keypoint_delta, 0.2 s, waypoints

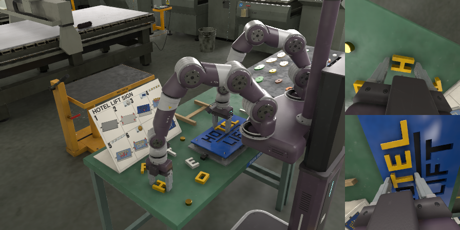R 208 817 1299, 0 100 0, 73 0 -68, 64. L -84 851 944, 1 100 0, -85 0 52, 70. Base. Camera 871, -2 49 87, 100 4 0

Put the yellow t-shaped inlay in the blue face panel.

R500500501497501501504500496 L500500500535500480466500521 B500499500
